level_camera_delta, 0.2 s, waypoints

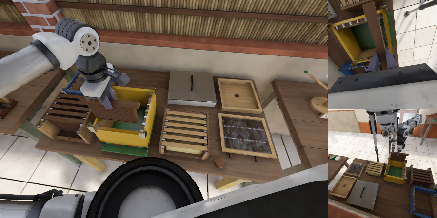R -182 387 303, -1 100 0, -14 0 -99, 20. Base. Head -15 54. Camera 709, 0 81 58, 100 0 0

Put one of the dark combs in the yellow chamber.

R500514501500499500480 B500500500
